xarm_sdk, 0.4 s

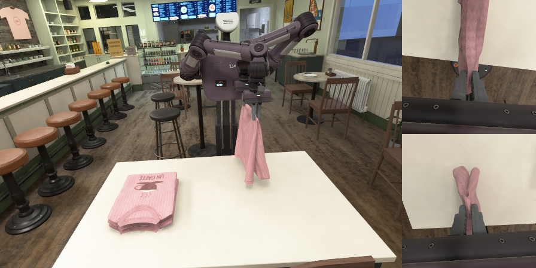R 501 113 377, 0 0 -100, 9 -100 0, 8. L 293 92 377, 0 0 -100, 10 -100 0, 8. Base. Camera 1468 -55 752, -91 -8 -42, -5 100 -7
right.set_servo_cartesian([501.4, 113.2, 377.3, -180.0, -0.1, 5.4])
right.set_gripper_position(60)
left.set_servo_cartesian([293.3, 92.2, 377.4, -179.8, 0.0, 5.5])
left.set_gripper_position(63)
base.move(0.0, 0.0, 0.0)

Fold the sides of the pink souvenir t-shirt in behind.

right.set_servo_cartesian([502.5, 110.9, 403.7, -179.6, 0.1, 4.9])
left.set_servo_cartesian([293.8, 93.0, 403.8, -179.8, 0.0, 4.5])
left.set_gripper_position(59)
